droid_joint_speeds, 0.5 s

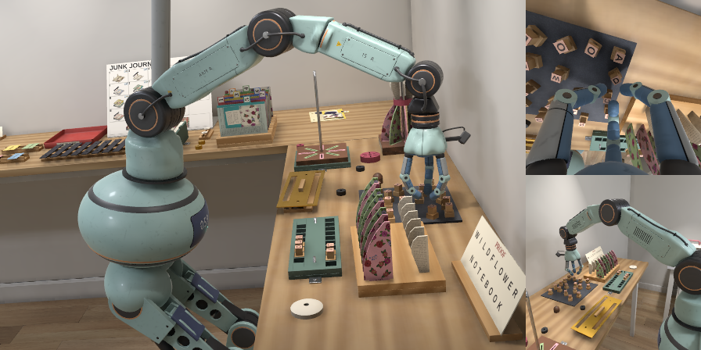R joints 11 48 59 -2 64 93, 610 -140 68, -3 -6 -100, -22 -97 7, 23, tips 0 -19 146, 17 10 146, -16 10 146. Torso joints 228. Base. Camera 525 -1549 604, -18 93 -31, 98 16 -11

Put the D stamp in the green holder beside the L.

[0.00, 0.10, -0.18, 0.00, 0.09, 0.00, 0.84, 0.000, 0.000, 0.000, 0.000, 0.000, 0.000, 0.000, 0.000, 0.000, 0.000, 0.000, 0.000, 0.000]
